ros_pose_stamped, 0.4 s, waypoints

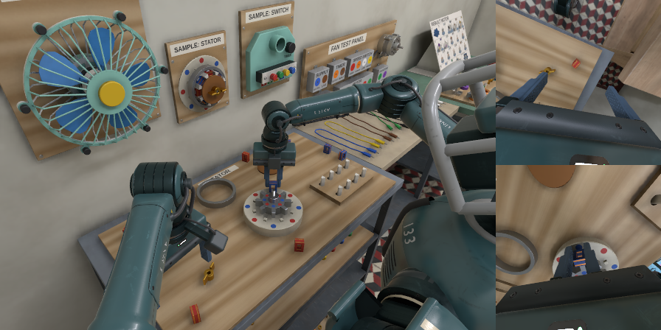R 515 -54 69, -1 0 -100, -71 -71 0, 21. L 369 330 158, -1 0 -100, -14 99 0, 110. Base. Camera 39 463 642, 60 -54 -59, -67 -74 -1
right_pose: {position: {x: 0.5154, y: -0.0535, z: 0.0692}, orientation: {x: 0.923, y: -0.384, z: -0.003, w: 0.000}}
right_gripper: {position: 0.0212}
left_pose: {position: {x: 0.3691, y: 0.3305, z: 0.1576}, orientation: {x: 0.073, y: -0.997, z: 0.000, w: 0.003}}
left_gripper: {position: 0.1100}
base: {forward: 0.0000, left: 0.0000, turn_left: 0.000}

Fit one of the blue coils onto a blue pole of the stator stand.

right_pose: {position: {x: 0.5140, y: -0.0523, z: 0.0630}, orientation: {x: 0.923, y: -0.384, z: -0.003, w: 0.000}}
right_gripper: {position: 0.0005}
left_pose: {position: {x: 0.3692, y: 0.3303, z: 0.1578}, orientation: {x: 0.073, y: -0.997, z: 0.000, w: 0.003}}
base: {forward: -0.0003, left: 0.0001, turn_left: 0.000}
